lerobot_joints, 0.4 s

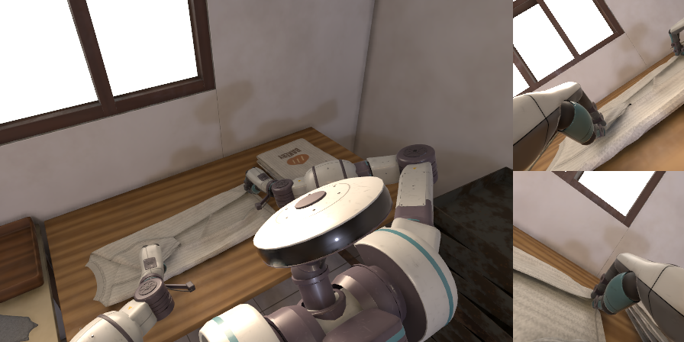R joints 126 58 -108 116 2 -56 99, 852 -237 37, 59 0 -81, 81 0 59, 0, tips 20 48 154, 31 62 155, 5 60 154. L joints 77 72 -60 140 -1 -58 79, 673 222 40, 58 -8 -81, -80 11 -59, 0, tips 23 -49 153, 31 -62 155, 8 -60 154. Torso joints 282. Base. Camera -186 318 962, 71 -40 -58, -52 -86 -3
{"right_j1.pos": 126.3, "right_j2.pos": 58.4, "right_j3.pos": -108.5, "right_j4.pos": 115.9, "right_j5.pos": 1.6, "right_j6.pos": -55.8, "right_j7.pos": 98.8, "right_grip.pos": 0, "right_thumb_x.pos": 20.4, "right_thumb_y.pos": 48.4, "right_thumb_z.pos": 154.0, "right_index_x.pos": 31.0, "right_index_y.pos": 61.9, "right_index_z.pos": 154.8, "right_middle_x.pos": 5.0, "right_middle_y.pos": 60.1, "right_middle_z.pos": 153.9, "left_j1.pos": 77.4, "left_j2.pos": 71.7, "left_j3.pos": -59.5, "left_j4.pos": 139.7, "left_j5.pos": -1.1, "left_j6.pos": -57.7, "left_j7.pos": 79.0, "left_grip.pos": 0, "left_thumb_x.pos": 22.9, "left_thumb_y.pos": -49.4, "left_thumb_z.pos": 153.1, "left_index_x.pos": 31.3, "left_index_y.pos": -62.1, "left_index_z.pos": 154.7, "left_middle_x.pos": 7.8, "left_middle_y.pos": -59.5, "left_middle_z.pos": 153.7, "t1.pos": 281.6, "forward.pos": 0.0, "left.pos": 0.0, "turn_left.pos": 0.0}

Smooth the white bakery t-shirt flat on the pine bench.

{"right_j1.pos": 126.3, "right_j2.pos": 58.4, "right_j3.pos": -108.4, "right_j4.pos": 115.9, "right_j5.pos": 1.5, "right_j6.pos": -55.8, "right_j7.pos": 98.9, "right_grip.pos": 0, "right_thumb_x.pos": 25.7, "right_thumb_y.pos": 84.1, "right_thumb_z.pos": 138.5, "right_index_x.pos": 28.1, "right_index_y.pos": 39.0, "right_index_z.pos": 144.1, "right_middle_x.pos": 6.5, "right_middle_y.pos": 51.1, "right_middle_z.pos": 148.7, "left_j1.pos": 77.2, "left_j2.pos": 71.4, "left_j3.pos": -59.6, "left_j4.pos": 140.1, "left_j5.pos": -1.4, "left_j6.pos": -58.6, "left_j7.pos": 78.9, "left_grip.pos": 0, "left_thumb_x.pos": 25.9, "left_thumb_y.pos": -81.4, "left_thumb_z.pos": 139.0, "left_index_x.pos": 28.0, "left_index_y.pos": -40.0, "left_index_z.pos": 144.0, "left_middle_x.pos": 6.7, "left_middle_y.pos": -49.8, "left_middle_z.pos": 148.6, "t1.pos": 281.6, "forward.pos": 0.0, "left.pos": 0.0, "turn_left.pos": 0.0}
